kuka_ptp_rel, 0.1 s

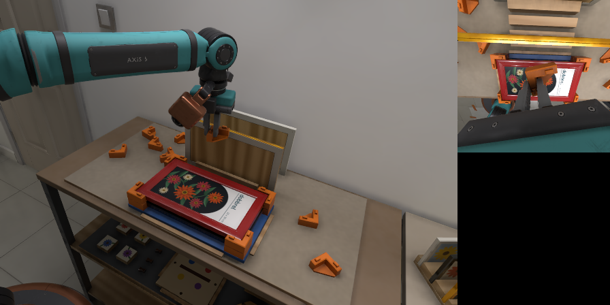R joints 32 5 87 0 88 135, 611 -340 229, 0 -1 -100, 23 -97 0, 14. Camera -10 -648 645, 76 31 -57, 42 -90 8

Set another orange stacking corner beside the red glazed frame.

PTP_REL {A1 -1.75, A2 -1.06, A3 2.40, A4 0.09, A5 -1.29, A6 3.80}
GRIP(0.0)
